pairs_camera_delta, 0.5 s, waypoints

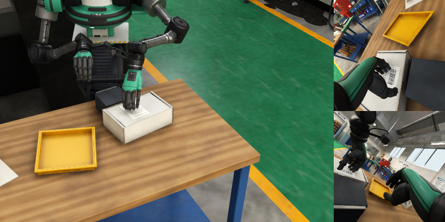R -327 -139 1867, 9 98 -16, 12 -17 -98, 21, tips 15 29 124, 21 65 126, 4 65 125, -12 65 121, -27 67 109. L -153 -42 1834, 1 74 68, 20 -66 72, 58, tips 15 -10 124, 21 -83 125, 4 -83 125, -12 -83 122, -27 -85 109. Base. Camera 1973, 2 -82 -57

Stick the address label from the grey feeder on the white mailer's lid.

R: position x=+0 y=+0 z=+0 grip=+1 thumb thumb_x=+0 thumb_y=+0 thumb_z=+0 index index_x=+0 index_y=+0 index_z=+0 middle middle_x=+0 middle_y=-1 middle_z=+0 ring ring_x=+0 ring_y=+0 ring_z=+0 little little_x=+0 little_y=+0 little_z=+0 | L: position x=-14 y=-8 z=+14 rotation rx=+0.6 ry=-3.6 rz=-2.6 grip=+1 thumb thumb_x=+0 thumb_y=+0 thumb_z=+0 index index_x=+0 index_y=+0 index_z=+0 middle middle_x=+0 middle_y=+1 middle_z=+0 ring ring_x=+0 ring_y=+0 ring_z=+0 | base forward=+0 left=+0 turn_left=+0.0
